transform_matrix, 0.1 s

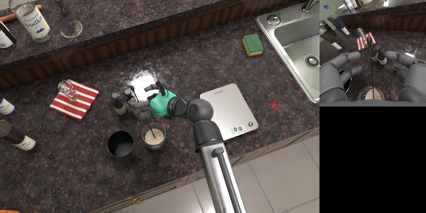R 1097 21 194, 66 56 -51, 47 -83 -30, 50, tips 18 -33 132, 18 33 132, -18 32 132, -18 -33 132. Camera 709 58 952, 40 -11 -91, -33 -94 -4
matrix: 0.587 0.475 0.656 1.097 0.046 -0.828 0.559 0.021 0.808 -0.298 -0.508 0.194; gripper: 0.050; thumb: 0.018 -0.033 0.132; index: 0.018 0.033 0.132; middle: -0.018 0.032 0.132; ring: -0.018 -0.033 0.132

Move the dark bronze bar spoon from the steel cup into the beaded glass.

matrix: 0.568 0.482 0.667 1.076 0.026 -0.821 0.571 0.003 0.823 -0.307 -0.479 0.201; thumb: 0.018 -0.032 0.132; middle: -0.018 0.033 0.132
